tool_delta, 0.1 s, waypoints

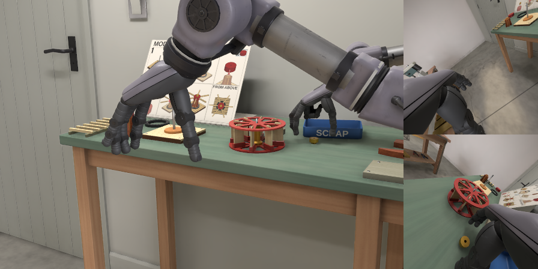R 294 334 1283, 0 100 0, -94 0 34, 82, tips 15 -1 124, 25 94 125, 5 98 125, -11 40 66, -27 38 59. L -66 201 694, 0 100 0, 85 0 -53, 96, tips 15 12 123, 26 -106 124, 5 -106 125, -16 -106 122, -40 -102 103. Base. Camera 1190, -1 25 97, 100 3 0

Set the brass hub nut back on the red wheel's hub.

R501500503500499504489t500507500i499493500m500492500r500500500l500500500 L500501500t500500500i500500500 B500500500
